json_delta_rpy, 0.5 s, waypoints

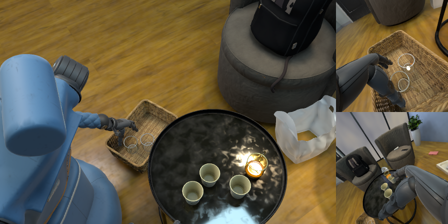R 538 -104 738, -23 84 -49, 97 21 -11, 96, tips 17 -13 122, 29 106 124, 6 107 125, -18 107 121. L 212 453 146, 12 -20 -97, -39 -91 14, 96, tips 17 13 122, 29 -107 123, 6 -107 125, -18 -107 121. Camera 662 -313 1623, -16 53 -83, 98 21 -5

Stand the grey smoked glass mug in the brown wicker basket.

{"right": {"position": {"x": 0.0, "y": 0.3, "z": 0.0}}, "left": {"position": {"x": -0.9, "y": 26.3, "z": 103.4}, "rotation": {"roll": 0.1, "pitch": 0.0, "yaw": 0.0}, "thumb": {"thumb_x": -0.3, "thumb_y": 0.9, "thumb_z": 0.2}, "index": {"index_x": 0.0, "index_y": 0.3, "index_z": 0.4}, "middle": {"middle_x": 0.0, "middle_y": 0.5, "middle_z": -0.1}, "ring": {"ring_x": 0.2, "ring_y": 0.6, "ring_z": 0.0}}}
